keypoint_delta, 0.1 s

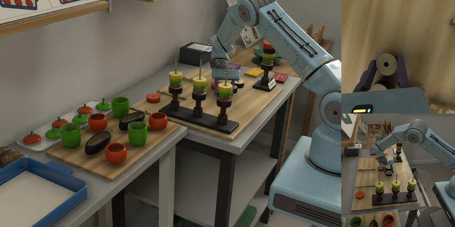R 190 604 1407, -10 79 -61, -99 0 16, 46. Camera 636, 1 45 90, 100 -2 0

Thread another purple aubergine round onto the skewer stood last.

R500500500492500501508500499
